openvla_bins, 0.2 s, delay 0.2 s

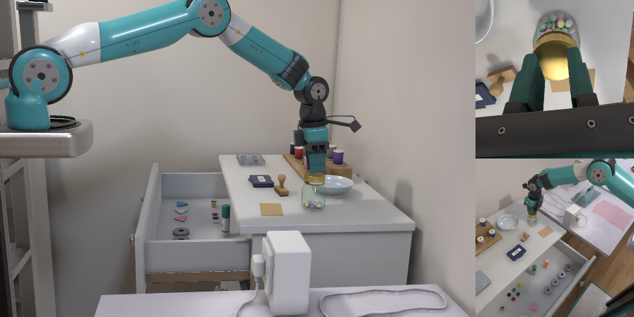R 194 18 1200, 10 96 25, 5 24 -97, 26. Camera 1229, 2 -97 -24

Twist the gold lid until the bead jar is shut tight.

128 128 128 128 127 131 72
